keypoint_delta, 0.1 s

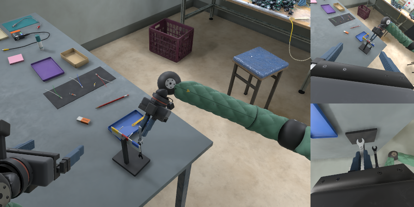R -51 748 634, -48 69 -55, 80 9 -59, 10. L -228 469 352, 16 53 83, 99 -5 -16, 110. Camera 851, 0 69 73, 100 0 0

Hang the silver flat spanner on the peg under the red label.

R491502493507500494499496497 L500500500501499500501499500
